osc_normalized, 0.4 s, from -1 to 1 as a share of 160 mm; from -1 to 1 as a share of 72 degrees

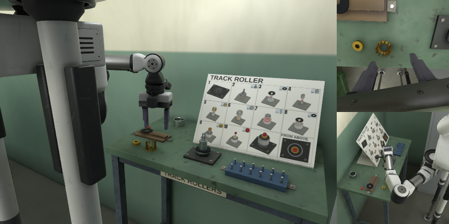R 559 5 103, 1 -1 -100, 26 -97 1, 66. Base. Camera -85 -439 387, 82 50 -29, 52 -85 0

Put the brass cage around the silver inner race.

[-0.030, 0.106, -0.222, 0.000, 0.000, 0.000, -0.20, 0.000, 0.000, 0.000]
